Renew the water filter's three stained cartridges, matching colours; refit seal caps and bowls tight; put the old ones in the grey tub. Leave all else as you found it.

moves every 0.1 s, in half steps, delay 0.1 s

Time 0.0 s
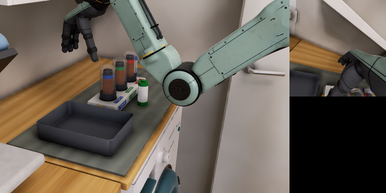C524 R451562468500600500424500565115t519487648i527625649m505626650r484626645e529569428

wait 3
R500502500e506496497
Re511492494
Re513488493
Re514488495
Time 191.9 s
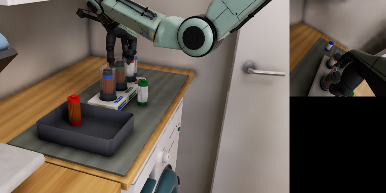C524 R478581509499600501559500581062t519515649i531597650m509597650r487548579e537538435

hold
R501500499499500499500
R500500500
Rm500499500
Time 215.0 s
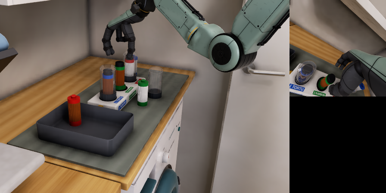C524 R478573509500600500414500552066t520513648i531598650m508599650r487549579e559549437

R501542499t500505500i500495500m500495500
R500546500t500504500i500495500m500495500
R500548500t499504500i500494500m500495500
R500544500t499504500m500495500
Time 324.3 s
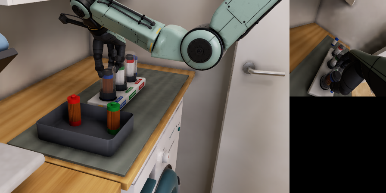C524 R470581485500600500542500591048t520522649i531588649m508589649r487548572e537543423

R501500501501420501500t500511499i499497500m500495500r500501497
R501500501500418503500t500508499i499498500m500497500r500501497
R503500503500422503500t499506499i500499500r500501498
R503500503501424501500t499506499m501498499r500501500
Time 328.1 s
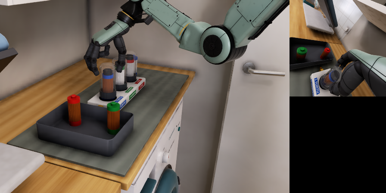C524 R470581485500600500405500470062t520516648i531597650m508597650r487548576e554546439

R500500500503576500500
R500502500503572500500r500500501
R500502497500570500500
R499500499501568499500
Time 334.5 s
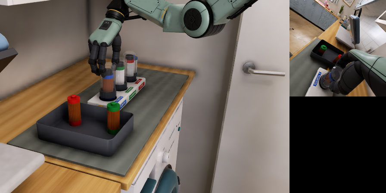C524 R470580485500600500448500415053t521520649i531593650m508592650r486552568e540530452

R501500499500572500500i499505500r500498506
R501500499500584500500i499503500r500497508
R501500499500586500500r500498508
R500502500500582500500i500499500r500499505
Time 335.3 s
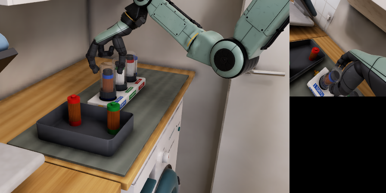C524 R470580485500600499401500513062t520515649i531597650m508597650r487549579e559551432

R500502500503570500500
R500500500503568500500
R500500500501568499500
R500502500501568499500
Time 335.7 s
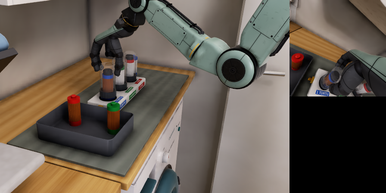C524 R470580485500600499421500562062t520515649i531597650m508597650r487548579e561554423

R499502499501568499500
R499502499501572499500
R500502500501574499500
R500500500500576497500
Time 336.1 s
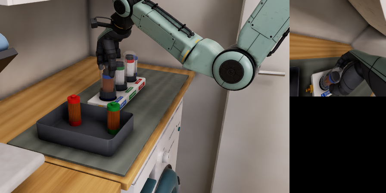C524 R470580485499600499464500593062t520515649i531597650m508597650r487548579e557554419

R499500499500580497500
R497500500500582497500
R499500499500584497500
R500498500500570497500
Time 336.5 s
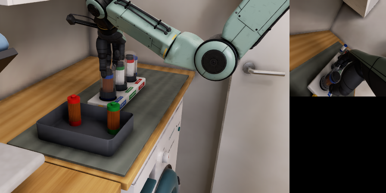C524 R470581485498600500532501595062t520515649i531597650m508597650r487548579e542546421

R500498500499550496500
R501498499499528496500
R501498499500510497500
hold
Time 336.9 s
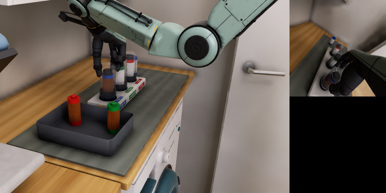C524 R470580485499600500554500584062t520515649i531597650m508597650r487548579e535541424

hold
Rt500503500i500498500m500497500
Rt500505500i500495500m500495500
Ri500495500m500495500
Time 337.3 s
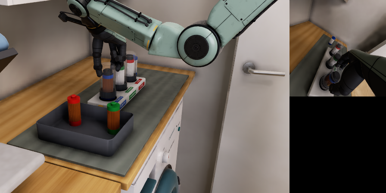C524 R470580485500600500554500584059t520517649i531595650m508595650r487548579e535541424

Rt500504500i500495500m500495500
Rt500499500i500494500m500495500
Ri500494500m500495500
Rt500502500i500499500m500499500
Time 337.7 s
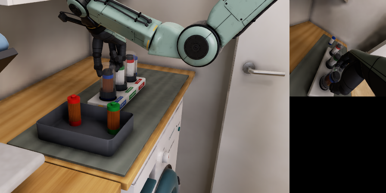C524 R470580485500600500554500584052t520518649i531589650m508589650r487548579e535541424

Rt500512499i500496499m500496499r500500498
Rt501522496i499493498m500493497r500500496
Rt502525495i499489498m500490497
R500500500500496500500i499489498r500500496
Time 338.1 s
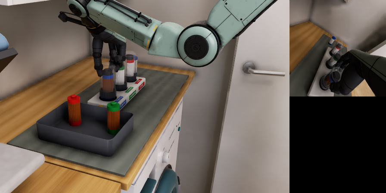C524 R470580485500600500554500584049t520521649i531588650m508589650r487548576e535541424

R501498501500482500500t502524496i499487498m499487497r500500497
R500498503500464500500r500500497
R500500503499440501500t501524495r500501497
R500500500499422501500
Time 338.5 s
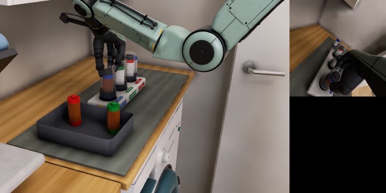C524 R470580485500600500536500593048t520520649i531587650m508588650r487549572e538544422

R500500500501416501500m500489497r500501497
R500500500501418501500
R501500501500422500500r500501498
R501500501499424501500
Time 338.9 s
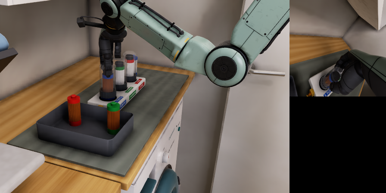C524 R470580485501600500475500597048t520520649i531587650m508588650r486550569e552552419

R501500501499428501500r500502498
R501500501499430501500
R501500501499432501500
R501500501499432501500
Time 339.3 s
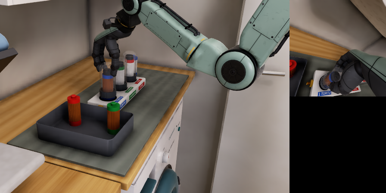C524 R470580485501600500424500565048t521520649i531587650m508588650r486552567e561554422

R501500501499432501500
R503500503499430501500
R503502503497428500500
R501502504499428499500
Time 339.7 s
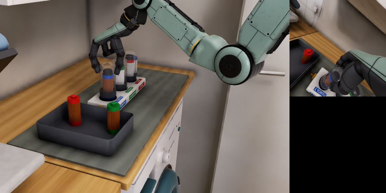C524 R470580484500600501403500523048t521521649i531587650m508588650r486552567e561553427

R501500504499426499500
R501502504497422500500
R501502504497418500500t498524495
R501500504499420499500
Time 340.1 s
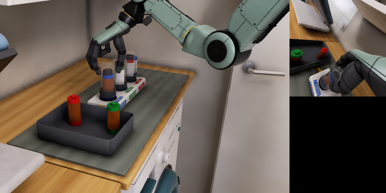C524 R470580484499600501406500466048t522521649i531587650m508588650r486552567e555547437

R501496504497438497500
R501494504497460497500
R501494504499482499500
hold
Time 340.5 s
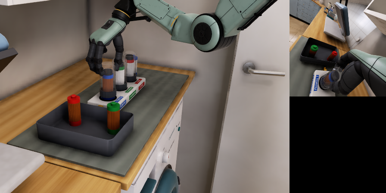C524 R470580485500600500427500432048t520521649i531587650m508588650r486552567e547538447

hold
hold
hold
R499494499500504500500
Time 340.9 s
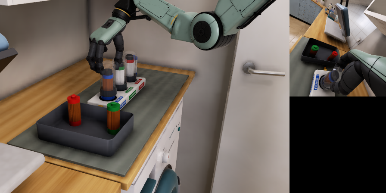C524 R470579485500600500427500432048t519521649i531587650m508588650r486552567e547537448

R500488500500510500500
R501480499500518500500
R501474499500526500500
R500466500500532500500
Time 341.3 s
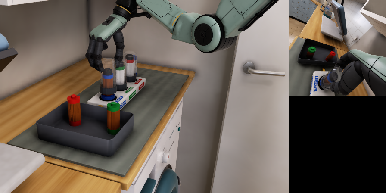C524 R470576485500600500420500439048t519521649i531587650m508588650r486552567e548539447

R500464500500534500500
R500462500500534500500
R500460500500536500500
R500458500500536500500
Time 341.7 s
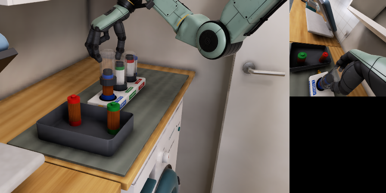C524 R470568485500600500407500462048t519521649i531587650m508588650r486552567e551542443

R500456500500534500500
R500452500500534500500
R501452499500534500500
R510454499500534500500
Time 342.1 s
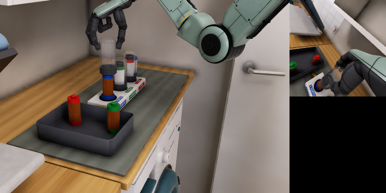C524 R470558485500600500401500488048t519521649i531587650m508588650r486552567e552544441

R525460500500534500500
R544480502499534499500
R562502504500534497500
R576514504501534499500
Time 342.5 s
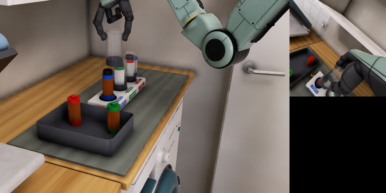C524 R477552485500600499401500515048t519521649i531587650m508588650r486552567e554546438

R582522501500534500500t502524495i498487497m500488496
R575542502500532500500
R561566502500528497500
R540588501500522497500
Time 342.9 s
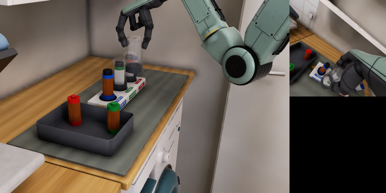C524 R494559486499600500408499540048t519521649i531587650m508588650r486552567e566554429

R518598502501516499500
R508598500501512499500
R503592500500508500500
R501578499
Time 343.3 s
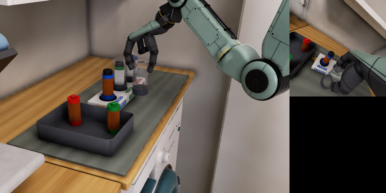C524 R498580486500600499414501550048t520521649i531587650m508588650r486552567e576559417

R500560500
R499542499
R499526499
hold
